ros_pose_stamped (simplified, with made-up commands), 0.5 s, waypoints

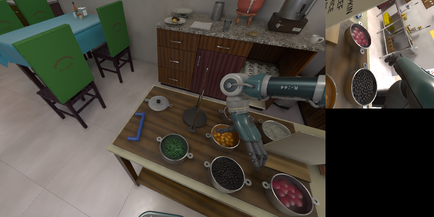R 368 -222 153, -26 19 -95, -75 -66 7, 96, tips 15 -32 110, 21 126 110, 4 126 112, -13 127 108, -30 122 87. Base. Head 7 49. Camera 131 6 601, 65 8 -75, 12 -99 0
pose: {position: {x: 0.3681, y: -0.2223, z: 0.1531}, orientation: {x: -0.896, y: 0.413, z: 0.162, w: 0.033}}
gripper: {position: 0.0960}
thumb: {thumb_x: 0.0153, thumb_y: -0.0324, thumb_z: 0.1102}
index: {index_x: 0.0210, index_y: 0.1256, index_z: 0.1104}
middle: {middle_x: 0.0039, middle_y: 0.1260, middle_z: 0.1116}
ring: {ring_x: -0.0126, ring_y: 0.1271, ring_z: 0.1083}
little: {little_x: -0.0297, little_y: 0.1221, little_z: 0.0870}
base: {forward: 0.0000, left: 0.0000, turn_left: 0.000}
head: {pan: 0.119, tilt: 0.849}

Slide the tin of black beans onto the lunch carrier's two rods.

pose: {position: {x: 0.3225, y: -0.2252, z: 0.1024}, orientation: {x: -0.807, y: 0.562, z: 0.172, w: 0.054}}
thumb: {thumb_x: 0.0153, thumb_y: -0.0326, thumb_z: 0.1101}
index: {index_x: 0.0210, index_y: 0.1257, index_z: 0.1103}
middle: {middle_x: 0.0039, middle_y: 0.1261, middle_z: 0.1115}
ring: {ring_x: -0.0126, ring_y: 0.1270, ring_z: 0.1083}
little: {little_x: -0.0300, little_y: 0.1223, little_z: 0.0869}
base: {forward: -0.0002, left: 0.0000, turn_left: -0.001}
